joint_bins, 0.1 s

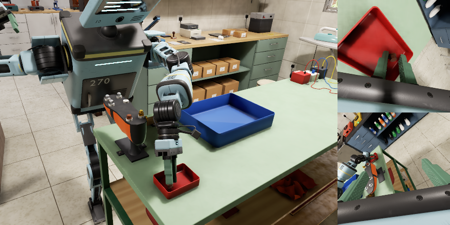R joints 150 114 -28 137 -53 100 59, 202 -403 1181, 86 8 -51, -16 -90 -40, 110. L joints 126 -5 -111 44 -89 48 91, 741 -49 832, 51 -21 -84, 46 -75 47, 23. Torso joints 322. Base. Camera 1220 -382 1354, -75 49 -45, 53 85 4

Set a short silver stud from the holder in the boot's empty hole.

128 128 128 128 128 128 128 255 132 129 129 131 129 131 128 53 128 128 128 128
